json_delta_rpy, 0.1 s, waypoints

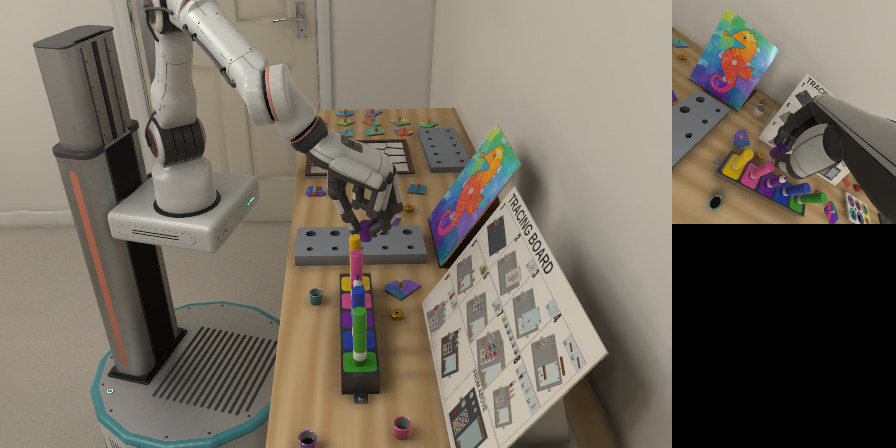R 603 -292 209, 5 3 -100, 96 29 5, 13, tips 22 50 177, 34 85 178, 9 83 178, -14 60 80, -31 59 72. Base. Camera 824 -1187 766, -25 82 -52, 96 28 -2

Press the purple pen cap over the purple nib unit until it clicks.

{"arm": {"position": {"x": 0.7, "y": -47.9, "z": -5.9}, "rotation": {"roll": -0.7, "pitch": 0.0, "yaw": 3.2}, "grip": 0.00, "thumb": {"thumb_x": 1.0, "thumb_y": 14.1, "thumb_z": -4.2}, "index": {"index_x": -1.3, "index_y": -6.1, "index_z": -1.9}, "middle": {"middle_x": -0.4, "middle_y": -7.4, "middle_z": -3.2}, "ring": {"ring_x": -0.2, "ring_y": 0.3, "ring_z": -0.5}, "little": {"little_x": 0.9, "little_y": -0.5, "little_z": 0.5}}, "base": {"forward": -0.2, "left": 0.5, "turn_left": 0.0}}
